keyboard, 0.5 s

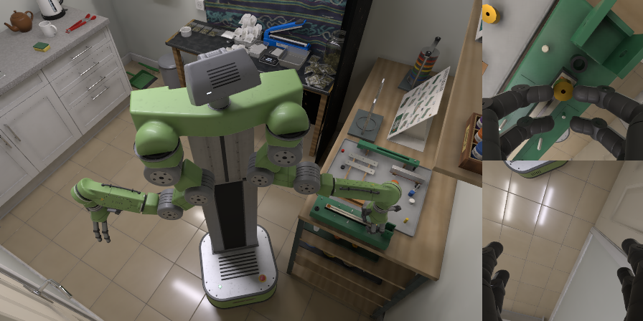R -594 1197 616, 0 100 0, -14 0 -99, 126, tips 18 -74 147, 18 74 147, -18 74 147, -18 -74 147. L 508 1263 623, 0 100 0, 9 0 -100, 18, tips 19 17 131, 18 -17 130, -18 -16 130, -18 16 130. Base. Camera 1341, -3 79 62, 100 4 0

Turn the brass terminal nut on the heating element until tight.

L> d3 w9 e32 x17 thumb 0 -3 -1 index 0 4 -2 middle 0 3 -2 ring 0 -5 -2
